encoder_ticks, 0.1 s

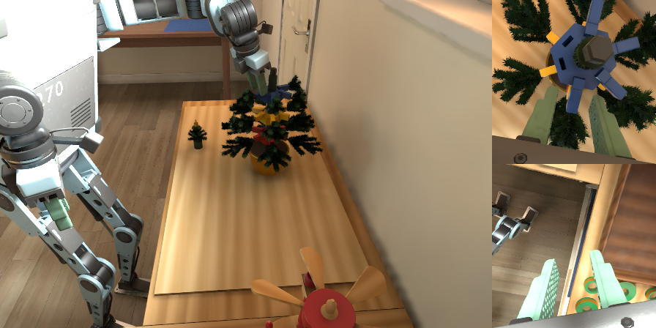R joints 116 78 -91 132 -83 94 12, 335 -338 297, 0 1 -100, 68 -74 0, 34. L joints 112 32 -90 90 -103 99 104, 559 210 310, 20 25 -95, 74 -67 -2, 34. Torso joints 479. Base. Camera 727 -642 700, -19 77 -61, 97 23 0
3367,2934,1011,3550,1105,3122,2181,34,3320,2412,1025,3074,874,3176,3235,34,479,0,0,2048

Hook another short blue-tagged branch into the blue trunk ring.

3367,2933,1011,3551,1104,3122,2183,34,3364,2451,1051,3099,902,3216,3197,34,479,0,0,2048
